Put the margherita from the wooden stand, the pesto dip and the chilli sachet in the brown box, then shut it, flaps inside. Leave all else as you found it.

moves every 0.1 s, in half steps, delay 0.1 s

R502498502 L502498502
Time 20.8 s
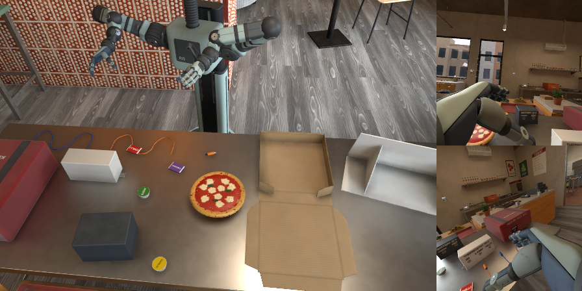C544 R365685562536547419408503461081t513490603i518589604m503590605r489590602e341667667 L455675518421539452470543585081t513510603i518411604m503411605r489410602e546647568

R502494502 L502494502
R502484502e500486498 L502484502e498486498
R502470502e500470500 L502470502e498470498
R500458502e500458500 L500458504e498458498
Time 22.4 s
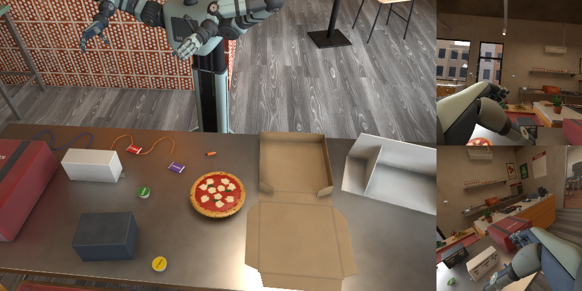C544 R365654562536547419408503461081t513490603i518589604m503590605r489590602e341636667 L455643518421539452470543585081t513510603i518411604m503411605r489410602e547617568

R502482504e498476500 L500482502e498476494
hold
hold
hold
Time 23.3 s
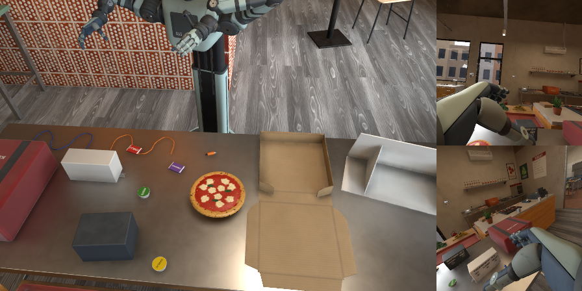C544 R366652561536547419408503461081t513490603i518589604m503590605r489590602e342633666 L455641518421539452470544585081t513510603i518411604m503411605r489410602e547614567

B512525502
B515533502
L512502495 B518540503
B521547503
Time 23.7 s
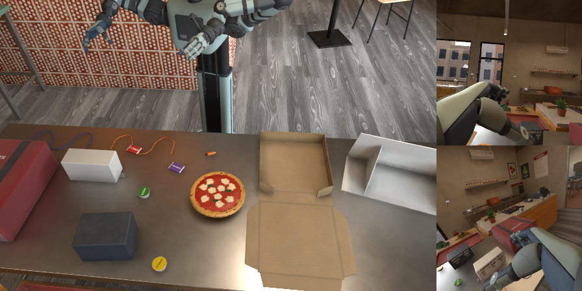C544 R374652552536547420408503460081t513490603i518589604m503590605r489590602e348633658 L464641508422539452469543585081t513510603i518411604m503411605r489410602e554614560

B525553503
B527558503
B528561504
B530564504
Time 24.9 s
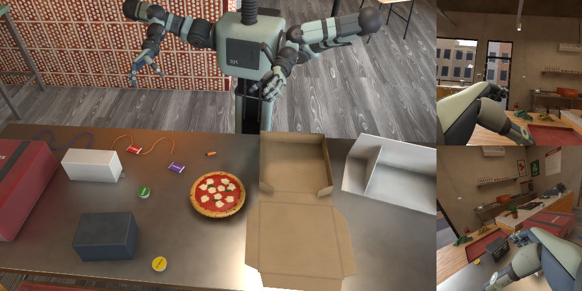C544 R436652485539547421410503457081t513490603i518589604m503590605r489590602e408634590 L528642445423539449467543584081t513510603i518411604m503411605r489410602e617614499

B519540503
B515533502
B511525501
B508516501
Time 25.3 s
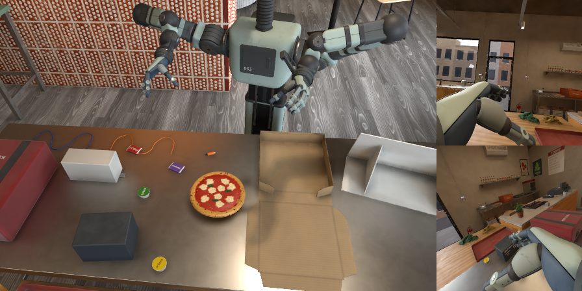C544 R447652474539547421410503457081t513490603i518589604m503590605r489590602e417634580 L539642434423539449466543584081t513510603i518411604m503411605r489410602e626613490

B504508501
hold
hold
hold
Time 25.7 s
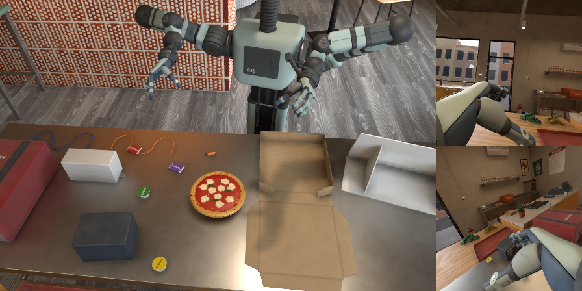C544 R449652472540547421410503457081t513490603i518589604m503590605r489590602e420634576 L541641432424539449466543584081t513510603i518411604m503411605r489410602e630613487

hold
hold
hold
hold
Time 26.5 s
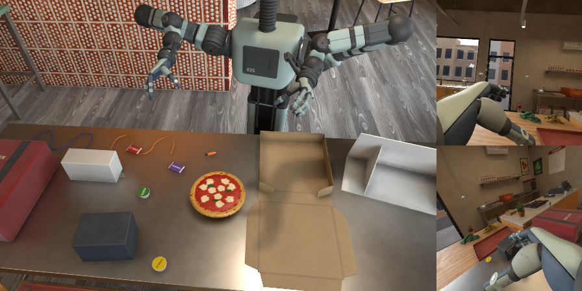C544 R449652472540547422410504457081t513490603i518588605m503589605r489589602e420633576 L541642432424540449466542584081t513510603i518412605m503411605r489410602e630614486

R505524488512500491500t500509501i500491501m500490500r500490500 L496528492518498503500t500491501i500509501m500510500r500510500
R507532484513502487500t500511500i500490500m500489500r500489500 L493536490526498503500t500489500i500510500m500511500r500511500
R507538482515502483500t500511500i500490500m500489500r500489500 L493544488532498504500t500489500i500510500m500511500r500511500
R509542480519502481500t500511500i500489500m500489500r500489500 L493548488534496504500t500489500i500511500m500511500r500511500
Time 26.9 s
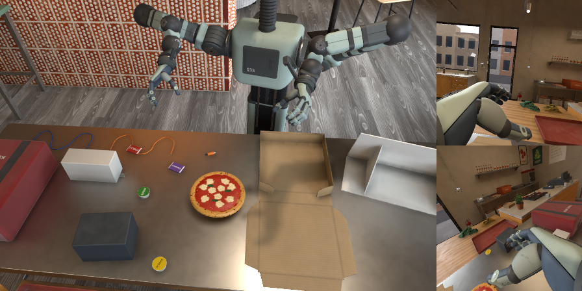C544 R450658469543550425410515458063t513501605i518577605m503577605r490577602e420631573 L539649431424546455464527589063t513499605i518423605m503423605r490423602e627613485

R509542480519502481500t500511500i500489500m500489500r500489500 L493550488534496504500t500489500i500511500m500511500r500511500
R507544480519500483500t500506500i500496500m500495500r500495500 L493550488536496502500t500494500i500504500m500505500r500505500
R507546480519500483500t500504500i500496500m500495500r500495500 L493550486536498504500t500496500i500504500m500505500r500505500
R507546480521502481500t500499500i500499500m500499500 L491552486536498504500t500501500i500501500m500501500
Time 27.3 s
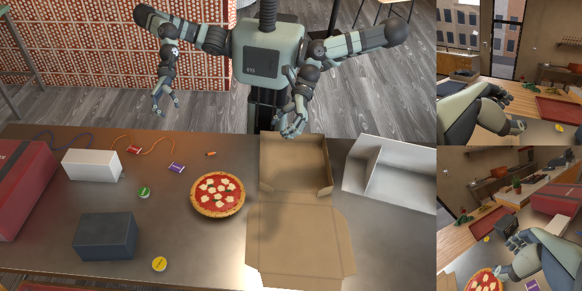C544 R451668464550554432413533462042t513512605i518567605m503567605r490567602e421629566 L537660428423555466461503592042t513488605i518433605m503433605r490433602e624613482

R509544478519502481500t500510499i500493499m500496499 L493552486536496504500t500490499i500507499m500504499
R509544478519500481500t500501500i500498500m500499500 L493552486536496504500t500499500i500502500m500501500
R507544480519500481500t500502500i500498500m500499500 L491550486536496504500t500496500i500503500m500502500
R507546480521502481500i500501500 L491552486536498504500t500502500i500499500m500500501
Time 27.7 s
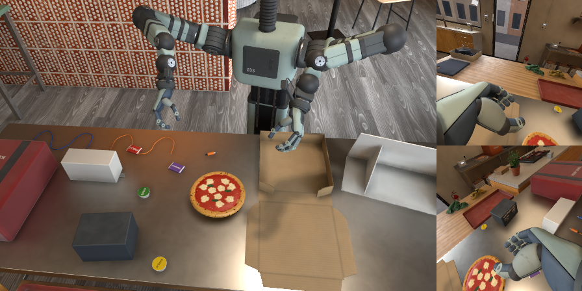C544 R453678459557556440419549469034t513516604i518563605m503564605r490564602e422628559 L535671425422559479459478589034t513484604i518437605m503436605r490436602e622616478

R509546480519502481500 L493552486536498504500i500499500
R509546480519502483500i500501500 L493552486536498504500
R507544478519502481500 L493552486536496504500e478528471
R507544478519500481500 L493552486536496504500
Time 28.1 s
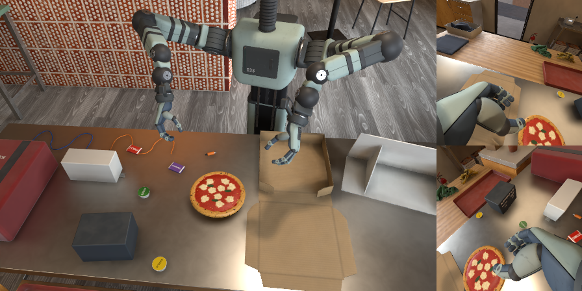C544 R454687455564556447426564478036t513515605i518563605m503564605r490564602e424628550 L533682422421561494459454579036t513485604i518437605m503436606r490436602e619620473

R507546480519500481500 L491552486536496504500
R507546480519502483500 L491552486536498504500
R507546480519502481500 L491554486536498504500
R509546480521502481500 L493554486536496504500
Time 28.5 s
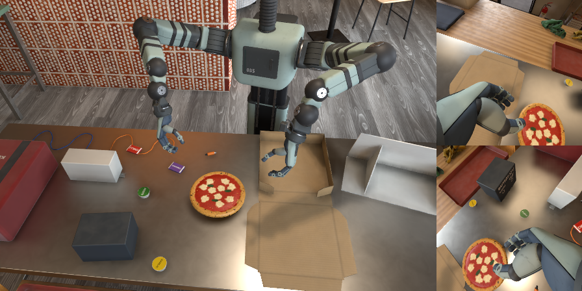C544 R456698449572553455437577490036t513515605i518564605m503564605r490564602e426632538 L531695419419558510458432560036t513485604i518436605m503436606r490436602e613627467

R509546480521502481500 L491554486536496504500
R509544478519500483500 L491554486536496504500
R507546480517500483500 L491554486536498504500
R507546482519502481500 L493552486534498504500
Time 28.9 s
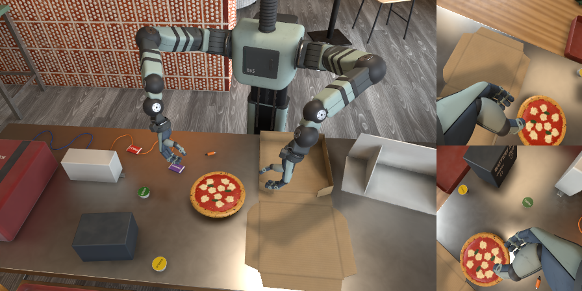C544 R458707445578549461447585500036t513515605i518564605m503564605r490564602e429635530 L529705417418553521459419542036t513485604i518436605m503436606r490436602e607632462

R507542482519502481500 L493550488532496504500
R507534484515502485500 L493542490528496503500
R505528488511500489500 L496534494522498503500
R504520494508500492500 L496524498516500503500
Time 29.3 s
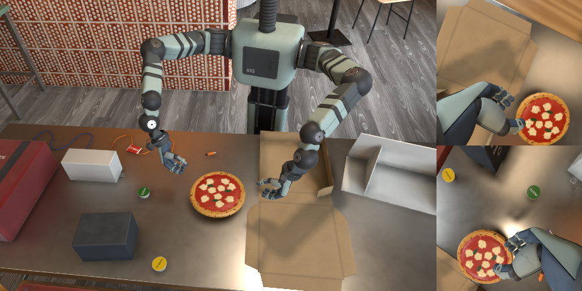C544 R459715441583544466458590512036t513515605i518564605m503564605r490564602e434642521 L528715414416545530460411521036t513485604i518436605m503436606r490436602e598640458

R504512498506500496500 L498514500510500501500
R502504500502502498500
hold
L502500502500498500500
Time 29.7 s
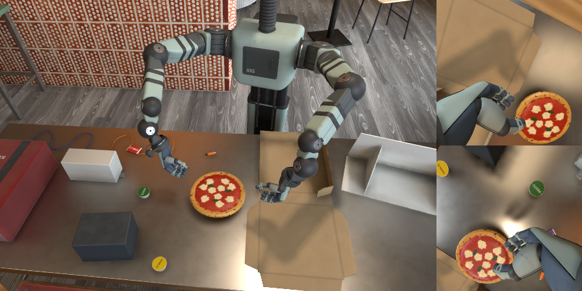C544 R459718440585542467461591515036t513515605i518564605m503564605r490564602e436645517 L527718414416542533461409516036t513485604i518436605m503436606r490436602e593644457

hold
hold
hold
L502498504
R502498506 L502496506
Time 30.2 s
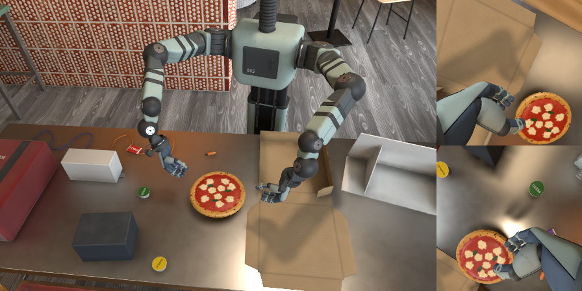C544 R459718440584542467461591515036t513515605i518564605m503564605r490564602e436645517 L527718413415542532461409515036t513485604i518436605m503436606r490436602e594644457

hold
hold
hold
hold
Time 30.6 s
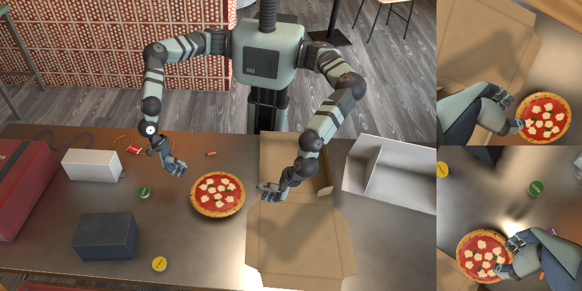C544 R459718440584542467461591515036t513515605i518564605m503564605r490564602e436644517 L527717414415542532461409515036t513485604i518436605m503436606r490436602e594644457

R500512508 L496512508
R499528514 L491526517
R497552522 L481548527
R497570526 L474564533
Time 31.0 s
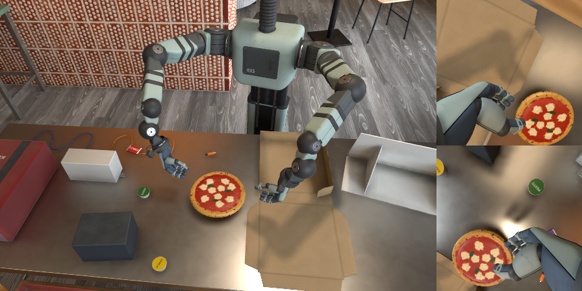C544 R459721442584542467461591515036t513515605i518564605m503564605r490564602e435646518 L526721415415542532461409515036t513485604i518436605m503436606r490436602e594645457

R501578526 L472574536
R509572520 L472570532
R517560509 L473560525
R522546499 L475548517
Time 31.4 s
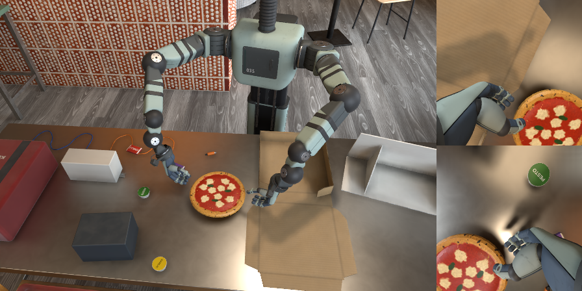C544 R460737446585542467461591515036t513515605i518564605m503564605r490564602e433654519 L520736422416542533460409515036t513485604i518436605m503436606r490436602e592653455

R528528495 L475532513
R530516492 L475518513
R528506493 L475508513
R526502493 L477502513
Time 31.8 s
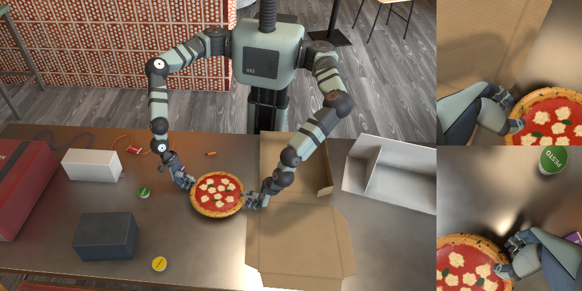C544 R465743444585542467461591515036t513515605i518564605m503564605r490564602e435658516 L515742424416543532460410515036t513485604i518436605m503436606r490436602e587658455

R520498495 L480498509
R514498497 L488498507
L496498504
R504498502
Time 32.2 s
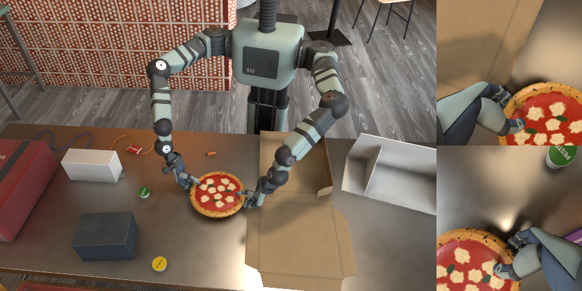C544 R468743443584542467461591515036t513515605i518564605m503564605r490564602e437659514 L511743426415543532460410515036t513485604i518436605m503436606r490436602e585659455

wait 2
Rt500502500i500498500m500499500r500498500 Lt500498500i500502500m500503499r500502500
Rt500505500i500495500m500495500r500495500 Lt500495500i500505500m500506499r500505500
Rr500495500 Lr500505500
Rt500505500i500495500m500495500r500495500 Lt500496500i500505500m500505500r500505500
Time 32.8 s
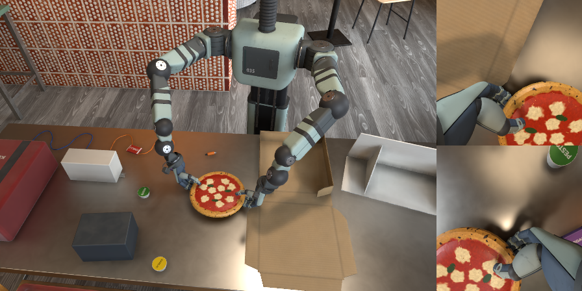C544 R469743443585542467461591515031t513518605i518561605m503561605r490561602e437659514 L511743426415543532460410515030t513482604i518439605m504440605r490439602e585659455

Rt500504500i500495500m500495500r500495500 Lt500496500i500505500m500504500r500505500
Rt500504500i500495500m500495500r500495500 Li500505500m500504500r500505500
Rt500504500i500495500m500495500r500495500 Lt500496500i500505500m500505500r500505500
Rt500504500i500495500m500495500r500495500 Lt500496500i500505500m500504500r500505500
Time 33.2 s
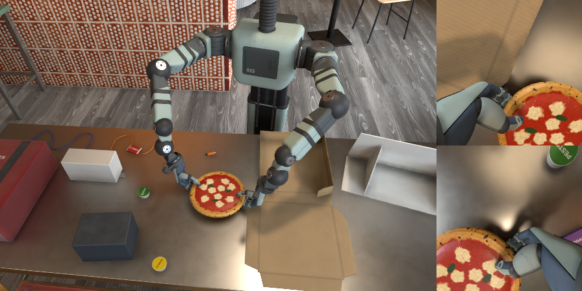C544 R469743443585542467461591515021t513522605i518556605m503556605r490556602e437659514 L511743426415543532460410516022t513479604i518444605m504445605r490444602e585659455

Rt500504500i500495500m500495500r500495500 Lt500496500i500505500m500504500r500505500
Rt500505500i500495500m500495500r500494500 Lt500496500i500505500m500505500r500505500
Rt500506500i500495500m500495500r500494500 Lt500496500i500506500r500505500
Rt500506500i500494500m500495500r500494500 Lt500496500i500506500m500505500r500505500
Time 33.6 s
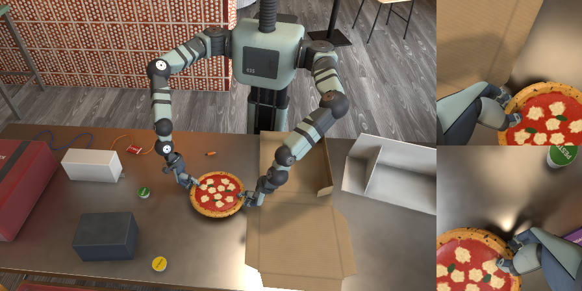C544 R469743443585542467461591515012t513525605i518550606m503550605r490550602e437659514 L511743426415543532460410516012t513475604i518450606m504450605r490450602e585659455

Rt500507499i500494500m500495500r500494500 Lt500495500i500506500m500505500r500506500
Rt500508499i500493499m500495500r500494499 Lt500494500i500507499m500505500r500506500
Rt500509499i500493498m500494500r500494499 Lt500493500i500508498m500505500r500506500
Rt500504499i500493498m500494499r500495499 Lt500492499m500506500r500506499
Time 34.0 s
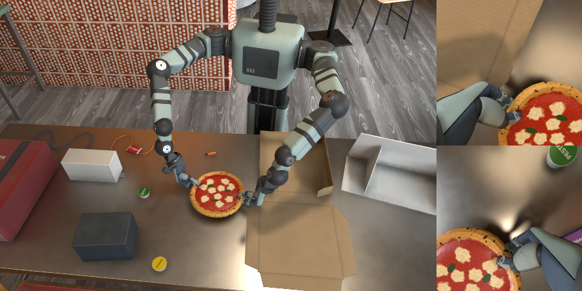C544 R468743443585542467461591515004t513528606i518544606m503544606r489543602e437659514 L511743426415543532460410516004t513472605i518456606m503455606r489457603e585659455

Rt500506498i500497499m500497499r500496500 Lt500496499m500506500
Rt500513496i499495498m500497498 Lt500491498m500502499
Rt501519494i499492497m500496497 Lt501485495i499508497m500503497
Rt502522493i499492497m501495497 Lt501479493i498510496m500503497r500501500
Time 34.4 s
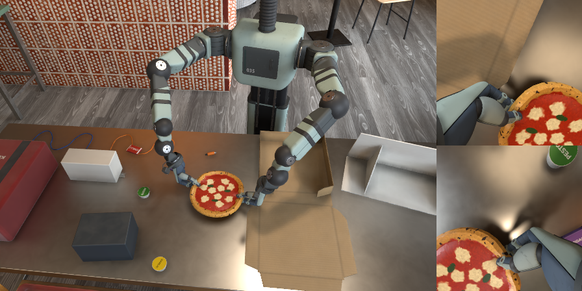C544 R468743443585542467461591515002t512527606i518541605m503542606r489539602e437659514 L511743426415543532460410515001t513473606i518458605m503459606r489461602e585659455

Lt501479492i498511495m501504497
Lt502480493
Rt502521493 Lt502480493
Ri498492496 Lm500505498
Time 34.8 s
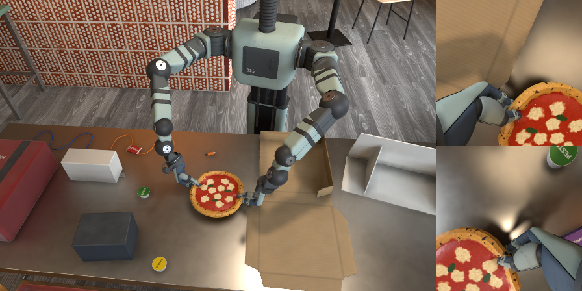C544 R469743443585542467461591515000t512529606i518541605m504543606r489539603e437659514 L511743426415543532460410516000t512470605i517458605m504458605r489461602e585659455

Rm500494497
hold
R502498502502500502500i499490496 L500496502
R502492502502500506500 L500492502498500496500
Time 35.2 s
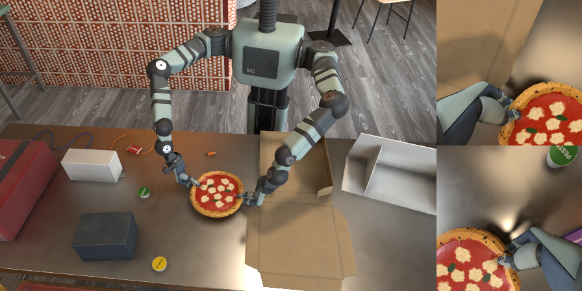C544 R469743443585542467461591515000t512530606i517543605m504543606r489539603e437659514 L511743426415543532460410516000t512470605i517458605m503458606r489462602e585659455

R504484502503500510500 L498484504497500490500
R506472502507500516500 L496472504493500482500
R508460500509500524500 L494460506491500476500
R512444497510500530500e537452474 L492444506488500471500
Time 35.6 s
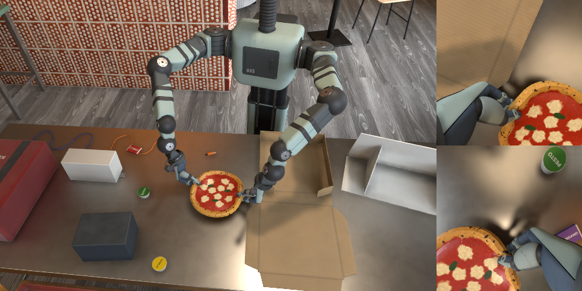C544 R469739443580551469453586519000t512530606i516543606m504543606r489539603e439655513 L510739426420551531453414519000t512470605i517458605m503458606r489462602e582655456

R514434499512500531500 L492436508488500469500
R516428503512500531500 L493428512488500469500
R521430511512500529500 L499430520491500472500
R528438529509500524500 L510438536491500476500
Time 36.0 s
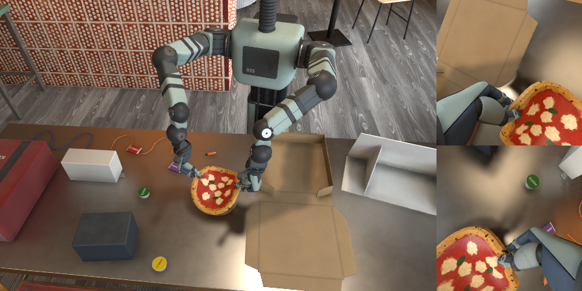C544 R471727442567569474435572525000t512530606i516543606m504543606r489539603e446643509 L509726427433569526435428525000t512470605i517458605m503458606r489461602e572642459

R535450548507500516500 L521452555493500482500
R542466568505500510500 L534468572495500490500e534466504
R548478584502498506500 L545480586498498494500e554478497
R553486593502498504500 L551486595
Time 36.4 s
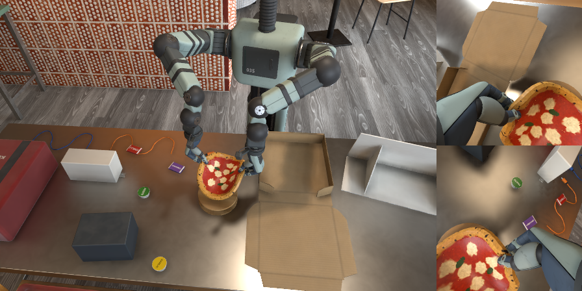C544 R478718453559577477428564528000t512530606i516543606m504543606r489539603e449633510 L514718439440577522428436528000t512470605i517458605m503458606r489461602e574631462

R551488591 L549488594500500498500
R544490584500500502500 L544490584500500498500
R536492568500500502500 L538492570500500496500
R527494549 L527494551
